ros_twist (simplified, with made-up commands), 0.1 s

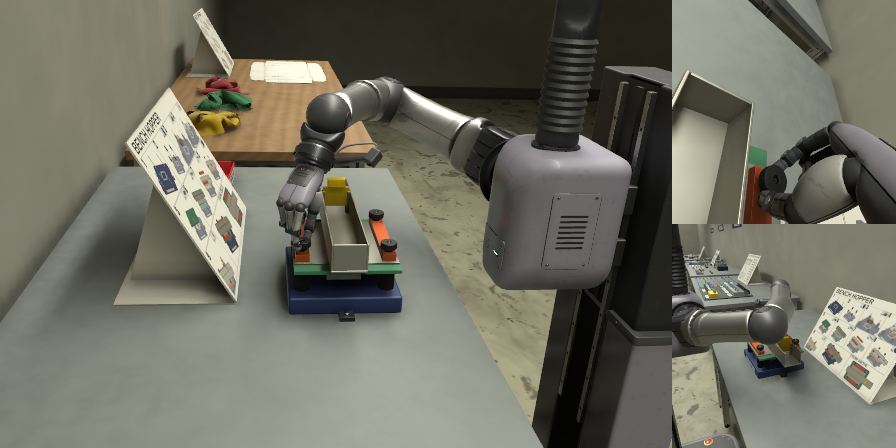R 416 -39 112, -1 -2 -100, 56 83 -2, 10, tips 11 24 104, 14 55 105, 6 38 52, -8 36 47. Base. Camera 476 884 522, -11 -92 -38, -99 10 4

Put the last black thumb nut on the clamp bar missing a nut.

twist: {linear: {x: 0.005, y: 0.010, z: -0.001}, angular: {x: -0.02, y: 0.04, z: -2.09}}
gripper: {position: 0.000}
thumb: {thumb_x: 0.000, thumb_y: 0.000, thumb_z: 0.000}
index: {index_x: 0.000, index_y: 0.000, index_z: 0.000}
middle: {middle_x: 0.000, middle_y: 0.000, middle_z: 0.000}
ring: {ring_x: 0.000, ring_y: 0.000, ring_z: 0.000}
cmd_vel: {linear: {x: 0.000, y: 0.000}, angular: {z: 0.00}}
